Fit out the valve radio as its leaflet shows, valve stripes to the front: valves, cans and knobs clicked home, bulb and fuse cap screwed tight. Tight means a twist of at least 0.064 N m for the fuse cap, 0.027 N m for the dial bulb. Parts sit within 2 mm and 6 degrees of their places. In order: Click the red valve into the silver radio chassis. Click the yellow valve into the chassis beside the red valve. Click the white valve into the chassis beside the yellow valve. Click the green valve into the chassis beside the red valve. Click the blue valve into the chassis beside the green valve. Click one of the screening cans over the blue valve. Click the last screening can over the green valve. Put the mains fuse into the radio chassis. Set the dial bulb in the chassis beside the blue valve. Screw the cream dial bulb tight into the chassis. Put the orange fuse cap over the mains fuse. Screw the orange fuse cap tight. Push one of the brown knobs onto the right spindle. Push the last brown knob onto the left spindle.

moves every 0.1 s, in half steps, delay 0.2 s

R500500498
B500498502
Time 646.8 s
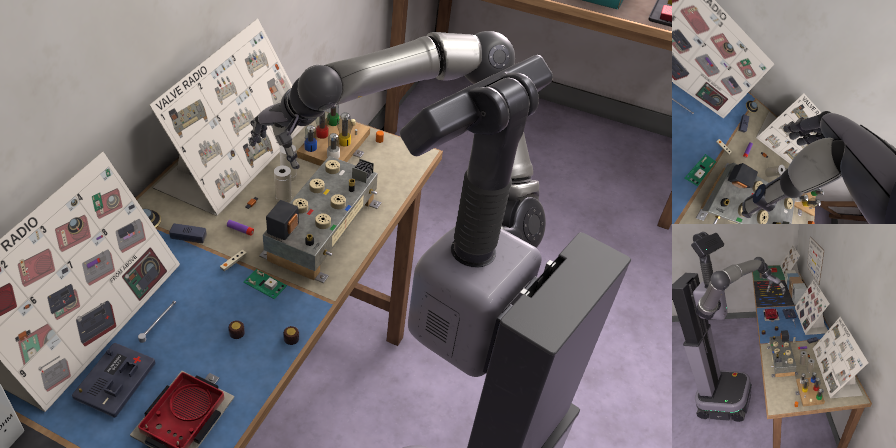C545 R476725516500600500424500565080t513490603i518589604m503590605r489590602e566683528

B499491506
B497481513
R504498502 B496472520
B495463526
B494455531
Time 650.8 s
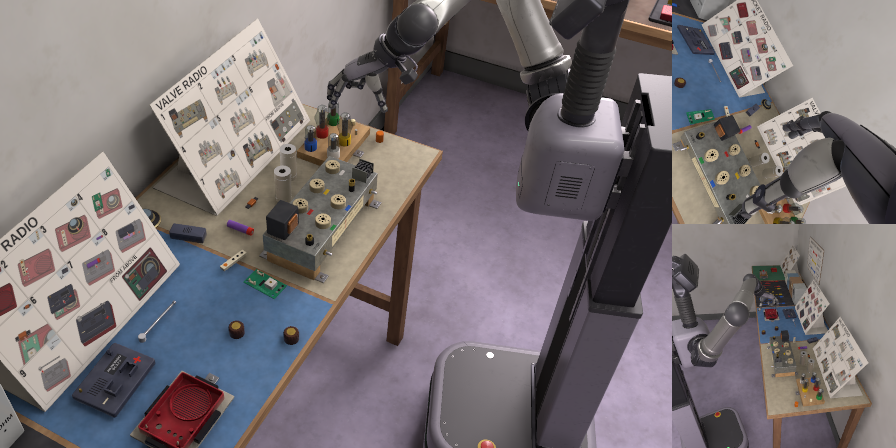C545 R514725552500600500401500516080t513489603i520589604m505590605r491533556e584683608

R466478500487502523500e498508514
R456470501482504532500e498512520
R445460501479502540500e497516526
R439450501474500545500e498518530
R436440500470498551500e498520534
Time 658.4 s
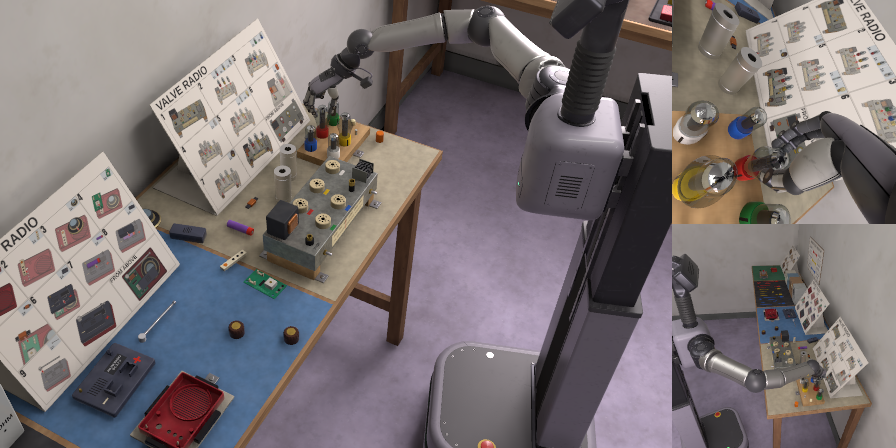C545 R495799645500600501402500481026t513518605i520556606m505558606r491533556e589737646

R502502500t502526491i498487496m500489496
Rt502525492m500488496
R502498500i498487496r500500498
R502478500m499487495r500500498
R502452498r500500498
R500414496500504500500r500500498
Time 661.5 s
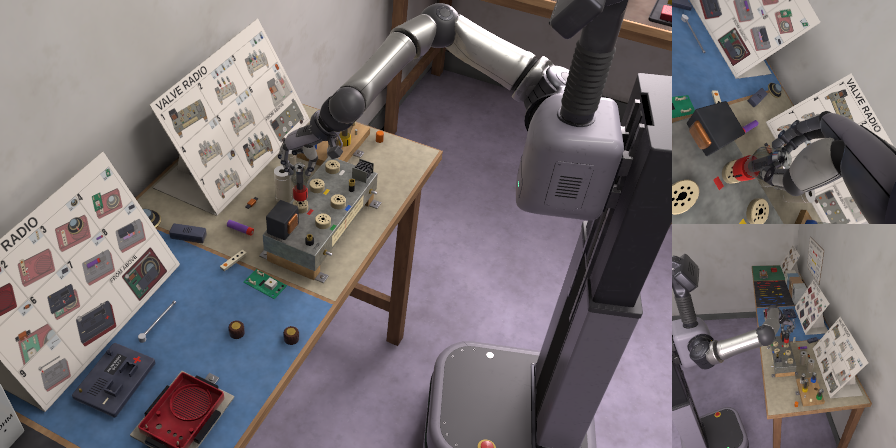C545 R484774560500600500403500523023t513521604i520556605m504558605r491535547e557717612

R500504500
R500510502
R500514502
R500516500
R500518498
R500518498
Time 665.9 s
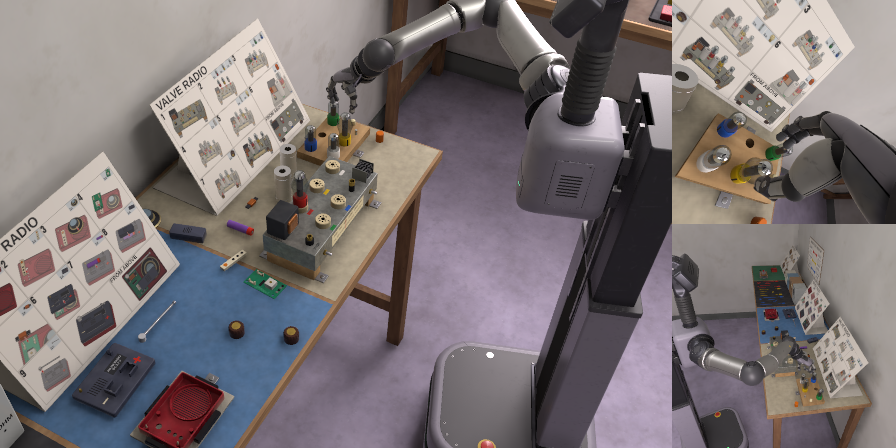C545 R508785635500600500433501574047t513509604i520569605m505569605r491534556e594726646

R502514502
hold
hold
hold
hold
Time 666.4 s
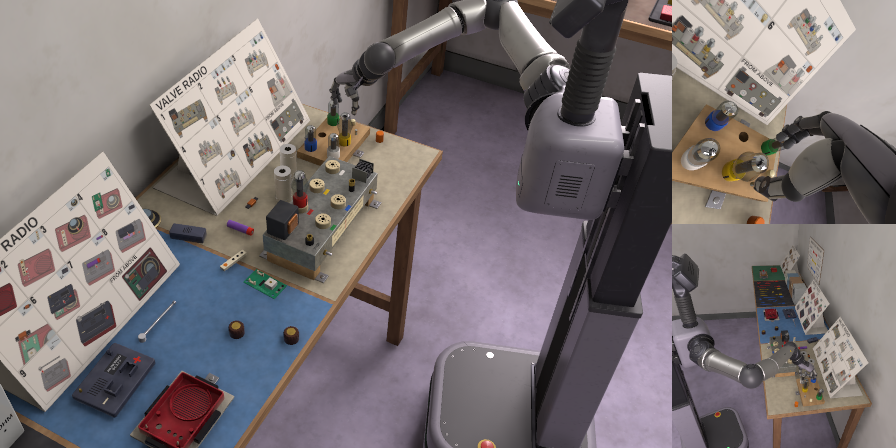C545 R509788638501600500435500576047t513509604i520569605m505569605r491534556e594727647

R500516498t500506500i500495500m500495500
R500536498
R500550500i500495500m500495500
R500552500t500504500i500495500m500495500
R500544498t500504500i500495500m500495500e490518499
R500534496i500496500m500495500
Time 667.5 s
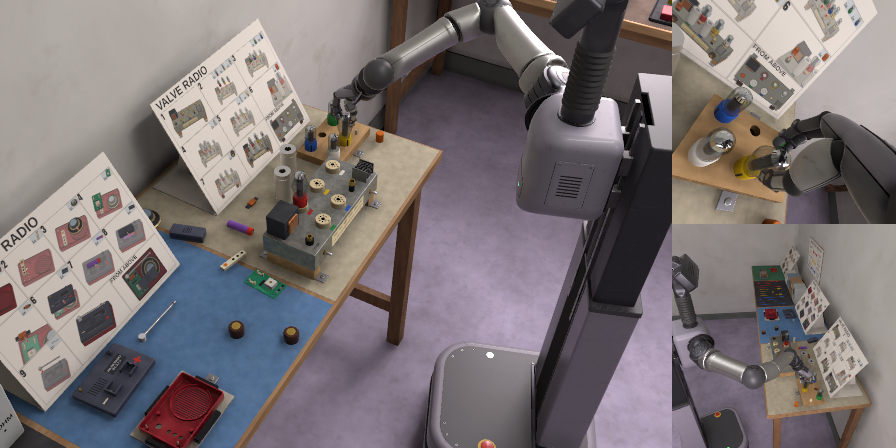C545 R509799638500600500435500576027t513518605i520558605m505558605r491534556e592730646

Rt502525493i499491497m500489497
Rt503525492i499489497m499488496r500500497
R502498498i498488497m499486495
R502478498r500500498
R502452498500498500500r500500498
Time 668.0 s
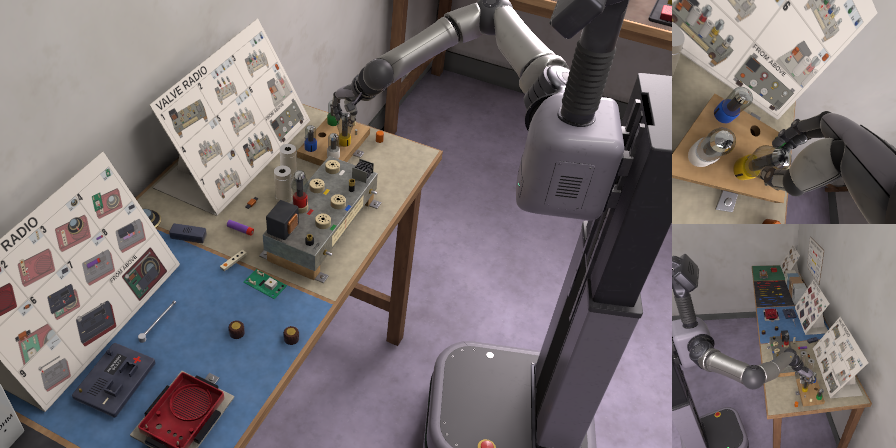C545 R509799638500600500435500576024t513521604i520557605m505559605r491534553e592730646

R500412496500490500500t501516496i499492498m500490497r500500498
R499384490500480500500r500500498
R492370467500472500500r500500498
R483376438500466500500r500501498
R475404402500464500500e478466485
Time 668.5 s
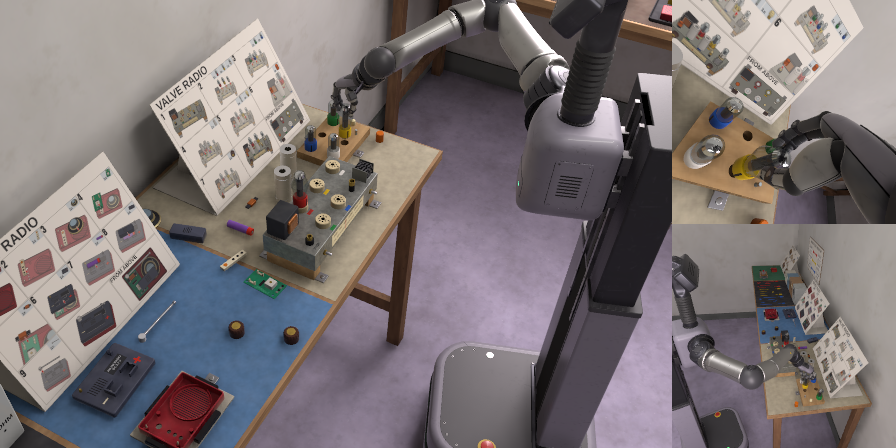C545 R509789637500600500432500573024t513520604i520557605m504558605r491534550e595728647

R467436373500462500500e456466477
R463466357500464500500r500501499e439470469
R460484348500464500500
R460492344500464500500
R460494344500464500500t501518494r500501499
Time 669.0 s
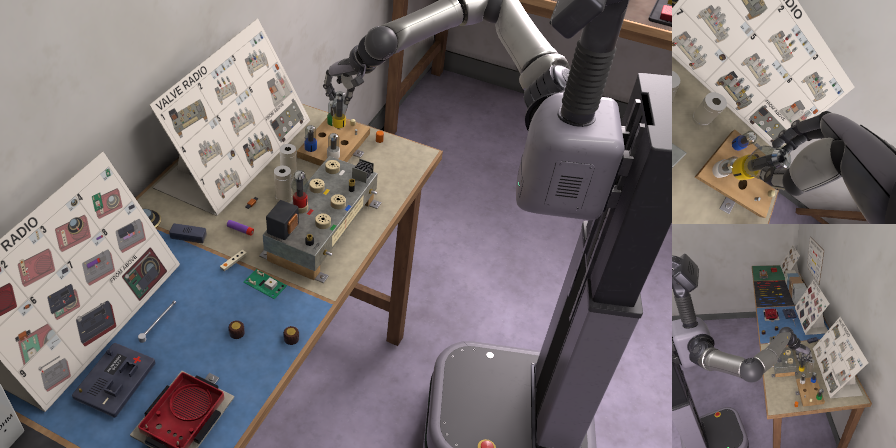C545 R504772620500600500417500555024t513520604i520557605m504558605r491535548e591721644

R462496346500464500500t501520494i499490497m500489496e421478440
R463498355498466500500t501523493i499489497m500488495e425484439
R467500369498468500500t500516496i499492498m501490497e433492442
R473502390498474500500e444494447
R483512423500482500500m500490496e460502463
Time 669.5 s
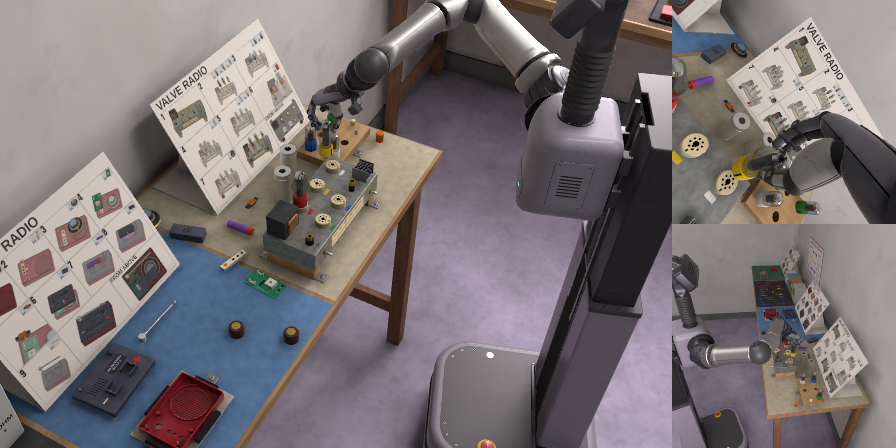C545 R497771591501600501406500534024t513521604i520556605m504558605r491536547e575716633

R491520457
R498520482t502517495
Ri499493498
hold
hold
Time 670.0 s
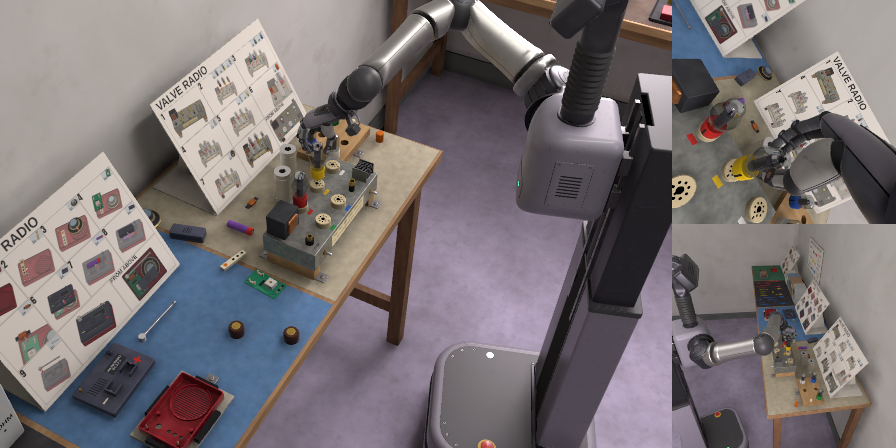C545 R493774577501600500403501523024t512520604i520556605m505557606r491536547e567716626

hold
R500500498
R498504500500500502500
R496510502502502504500
R498514500
R500518500
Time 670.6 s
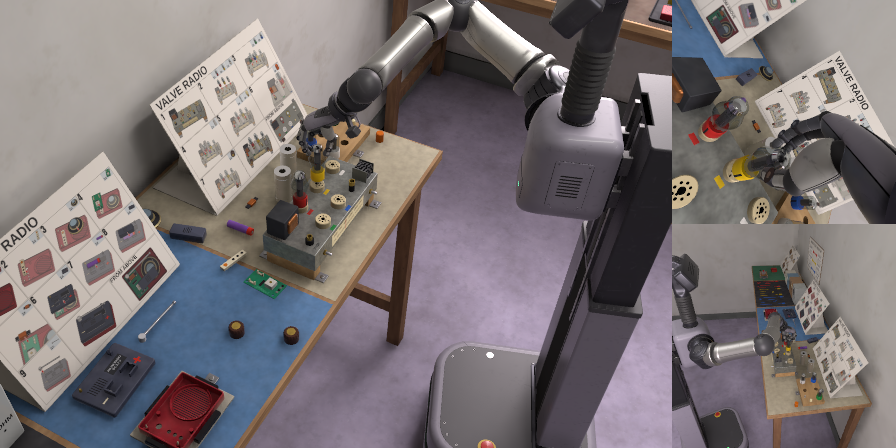C545 R493774577501600500403501523024t512520604i520556605m505558606r491536547e567716626

R500518498
R500518498
R500518498
R500518498
R500518498
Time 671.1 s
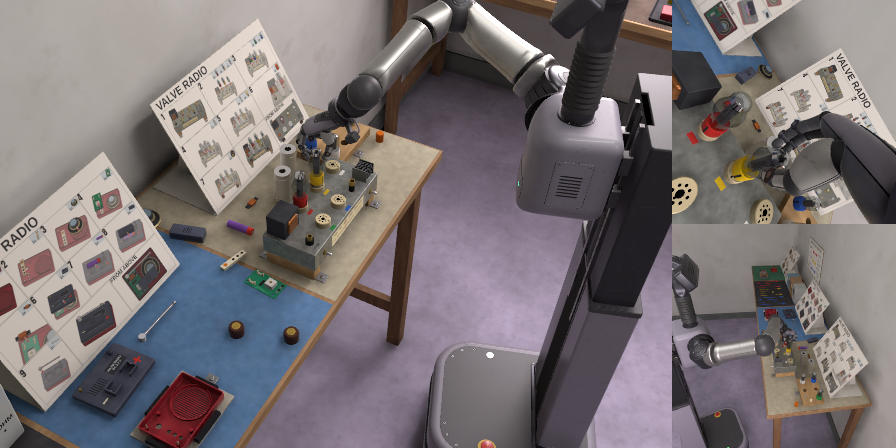C545 R493778577499600501403499524024t512520604i520556605m505558605r491536547e567717626

R500520498t502518495i499492498
R500524500t503521494i499491498m500489496
R500528500t503524492i498490497m500488495
R500530500t503525492m500487495
R500532500i498489497
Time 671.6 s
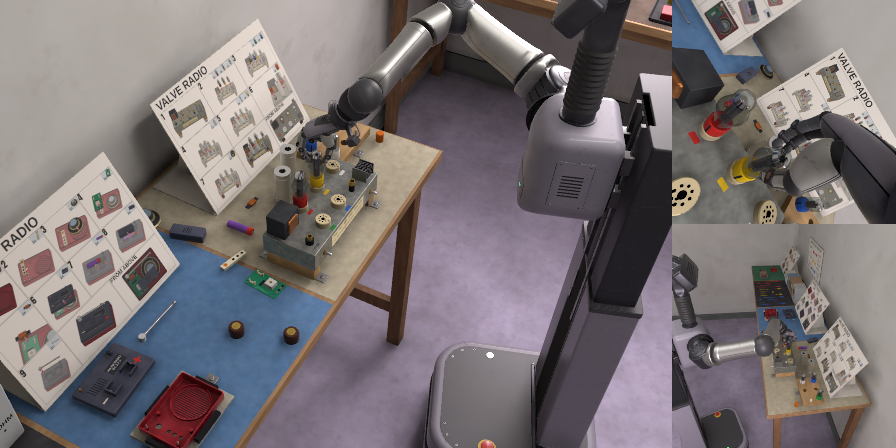C545 R493779577498600501403498523024t512520604i520556605m505557605r491536547e566718626

R500534500m500487495
hold
R498534500
R498536500
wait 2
R496502500t502519495i499492498m500490497
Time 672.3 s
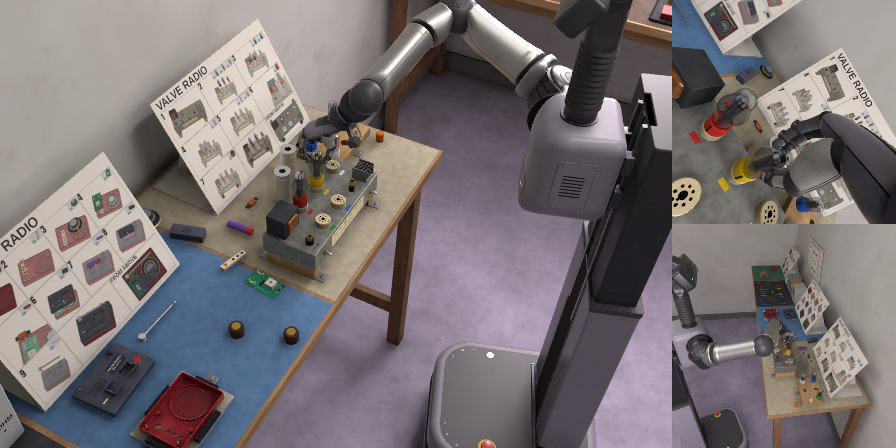C545 R493780577497600501403497524024t512520604i520556605m505558605r491536547e566718626

R498498500t501507499i500497499m500497499
Rt500499500i500501500m500501500
R500496500t500498500i500502500m500503500
R500478500t500498500i500504500m500504500
R502462504502498500500t500497500i500505500m500505500
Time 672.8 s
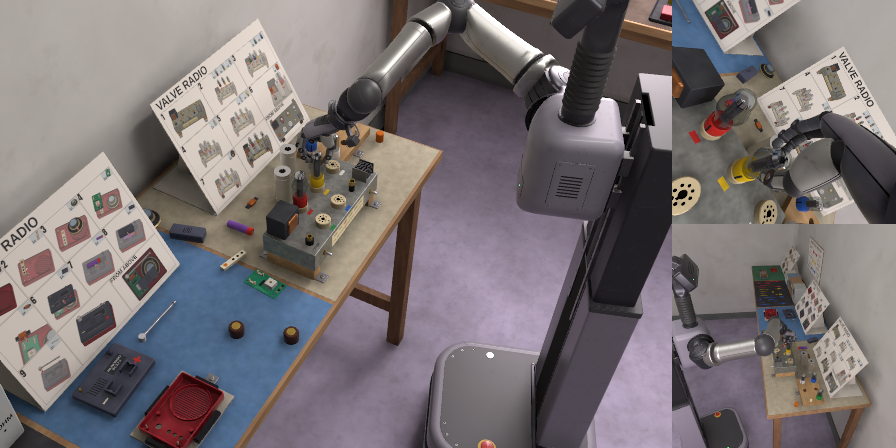C545 R493780577499600501403499524027t512518604i520557605m505558605r491536547e566717625

R505456523500488500500t500492500i500510500m500508500r500499504
R512468548500474500500t501493500
R517488573500462500500t501496500i500506500r500499504e563522566
R522510587500454498500r500499504
R523524593500452498500r500499504
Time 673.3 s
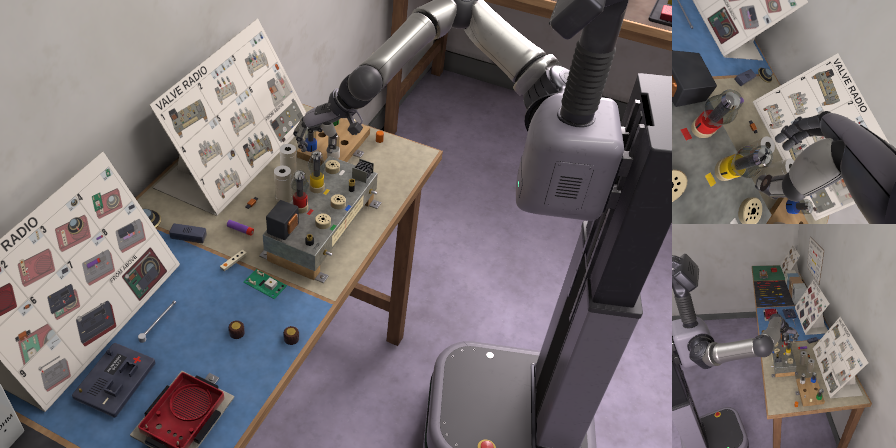C545 R494774583499600501401499514045t512510604i520567605m505568605r491535551e572716631

R523532595500452500500
R523534595500452500500
R523534595500450500500r500500501
R523534597500450500500
R521534597500450500500
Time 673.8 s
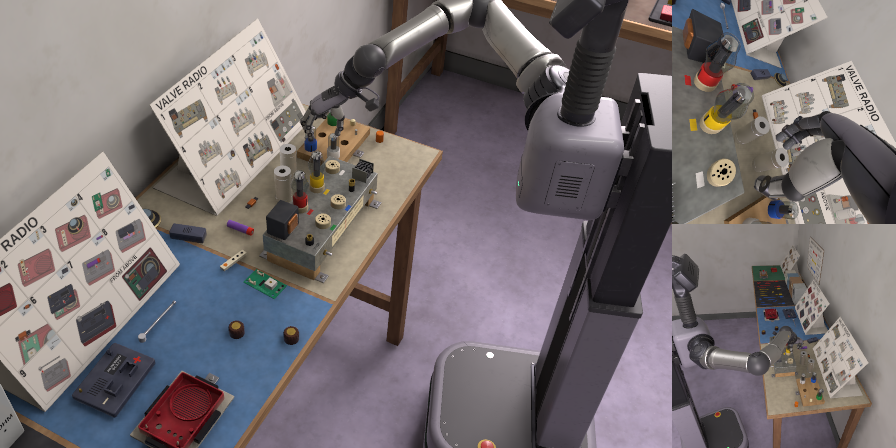C545 R497779599500600501401500485045t513510604i520568605m505568605r491534555e583722640

R521534595500450500500
R521536591500450500500
R517542577500456500500
R513546560500466500500
R510546537500478500500
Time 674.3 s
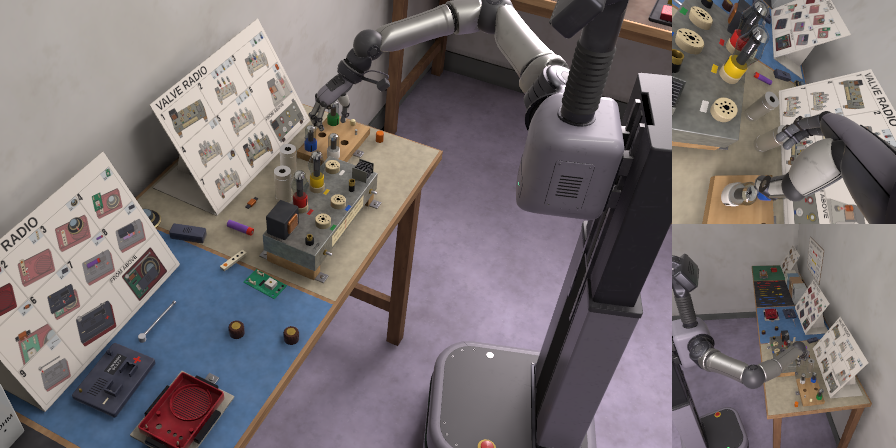C545 R501786618501600500411501454045t513510604i520568605m505568605r491534555e592729646

R506538519e502522502
R503526506
hold
hold
hold
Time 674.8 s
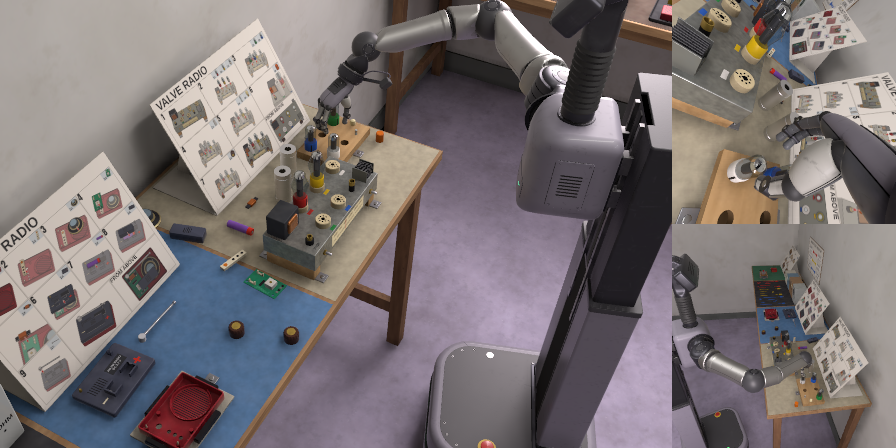C545 R503793624501600500418500443045t513510604i520568605m505568605r491534555e592734647

hold
R500526498t500505500i500496500m500496500
R500552498i500495500
R500572500t500505500i500495500m500495500
R500574500t500504500i500495500m500496500
R500562498t500504500i500495500m500496500
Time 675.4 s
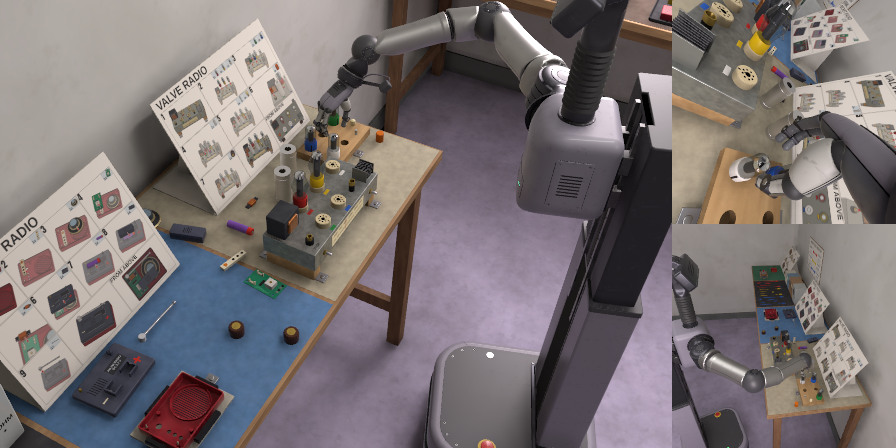C545 R502797624501600500418500443039t513513604i520565605m505565605r491534555e592735647

R502548498t500504500i500495500m500496500
R502530498t500504500i500495500m500496500
Rt500504500i500495500m500496500
Rt500504500i500495500m500496500
Rt500504500i499500500m500496500
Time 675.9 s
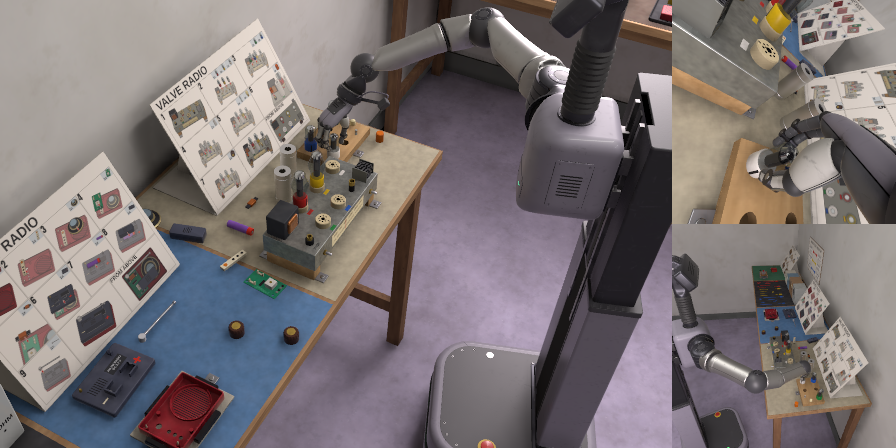C545 R502809625501600500418500443026t513519604i520557605m505559605r491534555e589739646

Rt500504499i499498499m500499499
Rt501513496i499494498m500495498r500500498
Rt502520494i499489497m500492497
R500496498m500491497r500500498
R500476498t501519494i498489497m499490497r500500498
R500452496500502500500t501520494r500500498
R501426494500516502500r500500498
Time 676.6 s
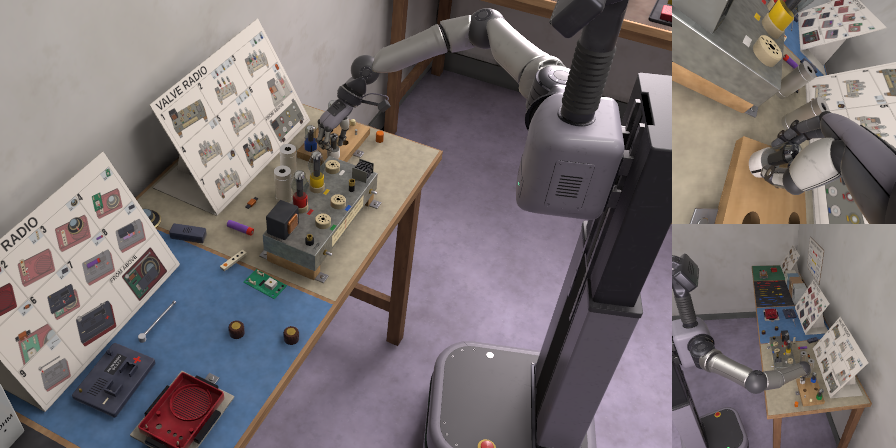C545 R502809625501600500418500443020t513522604i520555605m505556605r491534553e589739646

R501414488500532500500t502521493m500490496r500500498e529470510
R501410476500544500500i499489497r500500498
R500414464500550500500t502522492i499488496r500500498
R498424447500554500500r500501498
R498434433500554500500m500489496r500501498
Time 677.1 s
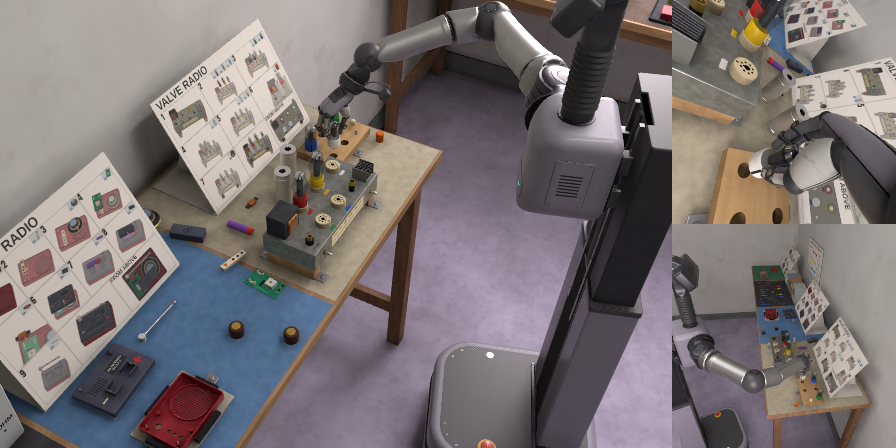C545 R503796623501600500410501457020t513523604i520554605m505556605r491534550e594733647

R497448421500556500500
R498458413500554502500
R497466411500556502500r500501499
R499472409500556502500e449470472
R497478409500554500500
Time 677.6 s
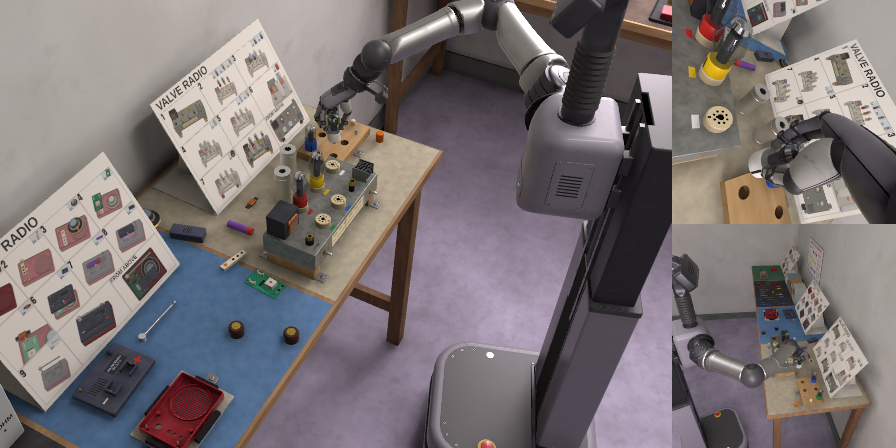C545 R502785612501600500401501487020t513523604i521554605m505556605r491535548e592727646

R498484413500550500500
R498500435500536500500
R501514460500522502500
R502516482
R503512494500504500500
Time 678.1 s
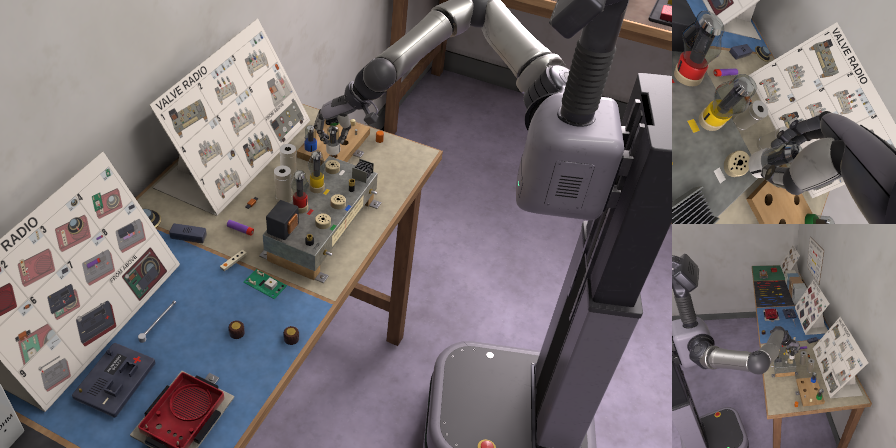C545 R502782595501600500402501521020t513523604i521554605m505556605r491536547e581721639

hold
hold
hold
hold
hold
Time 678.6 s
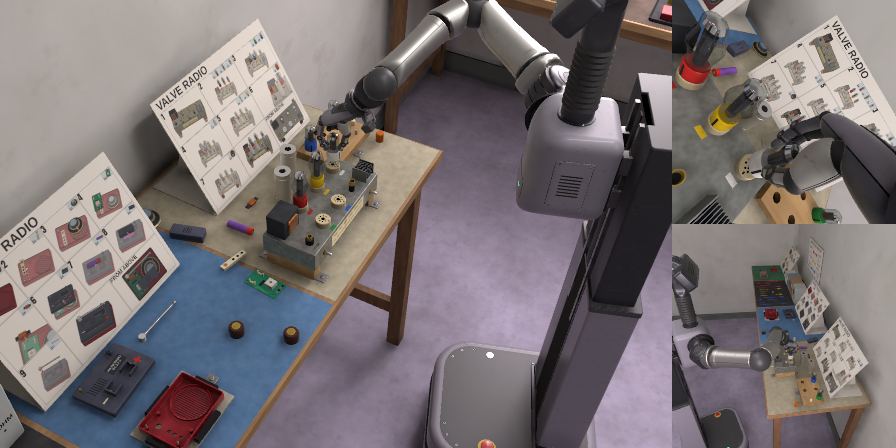C545 R502784593501600500403501525020t513523604i521554605m505556605r491536547e579721638

R500504498500502500500
R498510500500504500500
R498514500
R498516500
R500516498
R500518498
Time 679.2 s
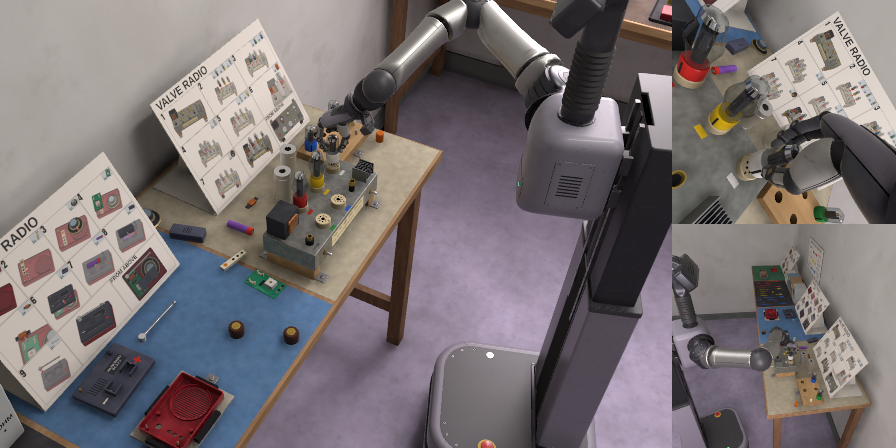C545 R502786594501600500404501527020t513523604i521554605m505556605r491536547e578722637

R500518498
R500518498
R500518498
R500518498
R502520498
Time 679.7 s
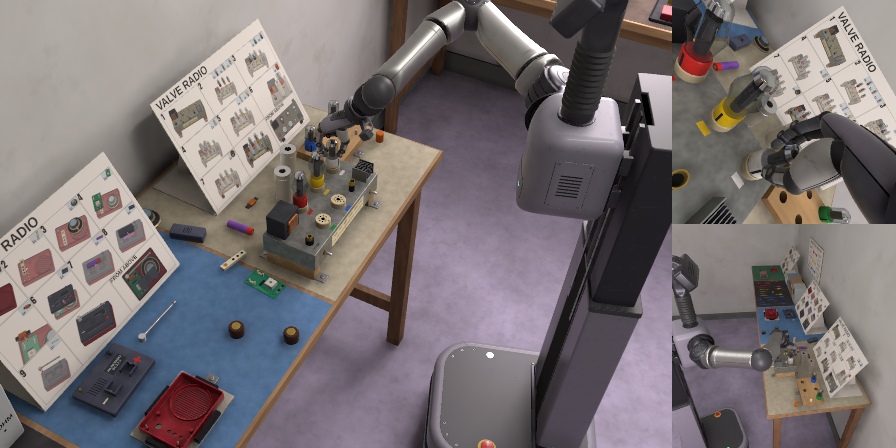C545 R502789594501600500404501527020t513522604i521554605m505556605r491536547e577723637

R500524498
R500528498
R502530500
R502530500
R502530500
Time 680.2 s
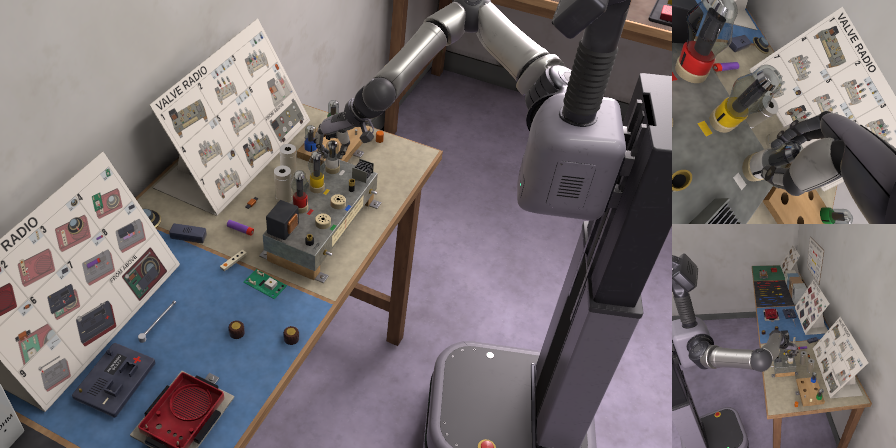C545 R502790593499600500404499527019t512522604i520553605m505555604r491536547e577723637

R500530500
R500532500
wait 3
R498500500t501512497i499495499m500495499
R500498500t500501500i500501500m500500501
R502496500t500499500i500501500m500501500
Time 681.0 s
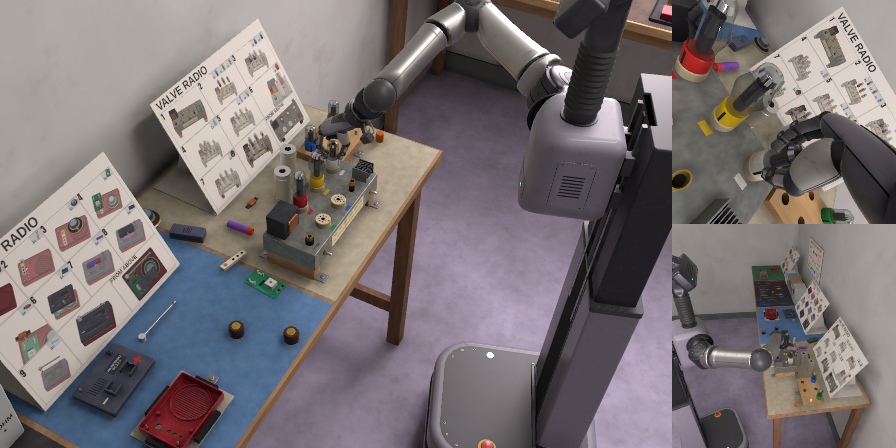C545 R502790593499600500404499527020t512522604i521553604m505555604r491536547e577723637

R502494498t500498500i500503500m500503500
R502476498t500497500i500504500m500504500
R502454502t500493500i500510500m500509500r500499502
R502432518500502502500t500491500i500512501m500510501r500499504
R503424541500506500500r500499504
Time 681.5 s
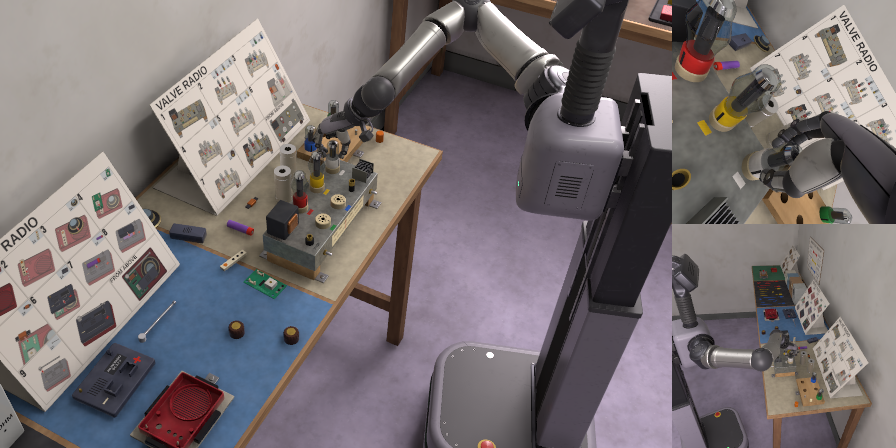C545 R502789594501600500404501527027t512518604i521557605m505559604r491536547e577723637

R503446577500510500500i499505500r500499505
R503474609500512500500r500499504e556516535
R502502631500512500500m501501500r500499504
R503516641500512500500
R503522645502514500500
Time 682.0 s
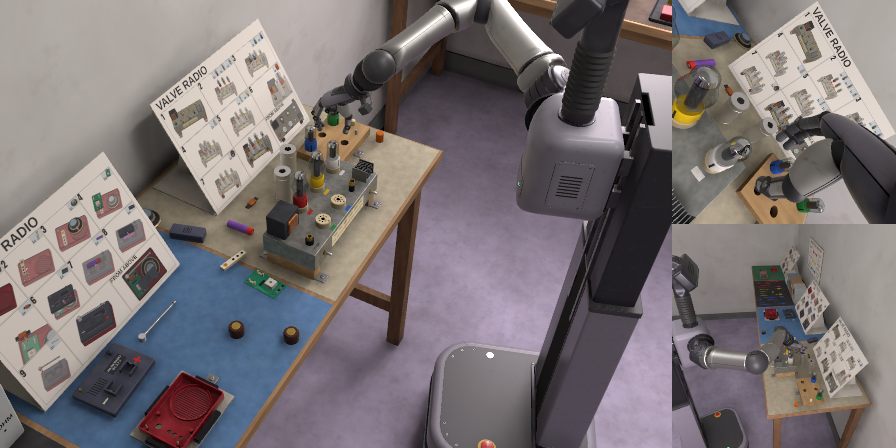C545 R502779608500600499405500532046t512510604i520568605m505568605r492534554e587721642

R503524645502514500500
R502524647502514500500
R505524646500514500500
R505526642500514500500
R504526631502514500500e515522508
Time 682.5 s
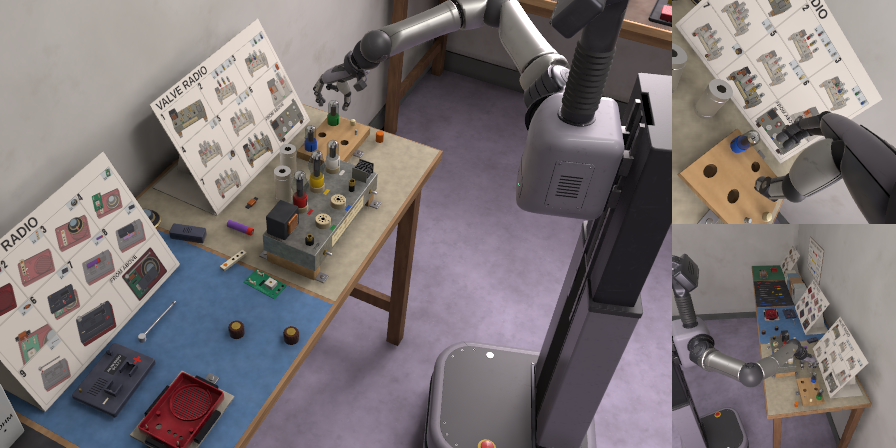C545 R502783634500600500408501539046t512510604i520568605m506568605r492534556e594725646

R503532609502512500500e505522505
R502538581
R502540549
R501536524
R501526508
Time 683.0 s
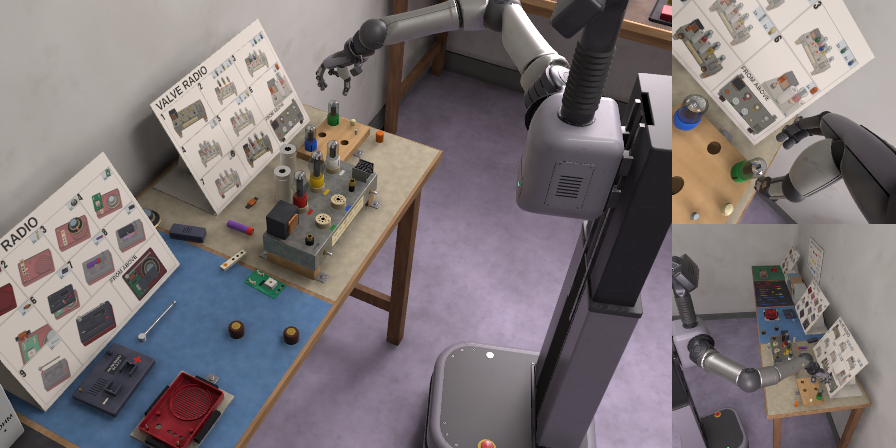C545 R502790657501600499411501546046t512510604i520568605m506568605r492534556e596730648

hold
hold
hold
hold
R500524498t501505500i500496500m500496500
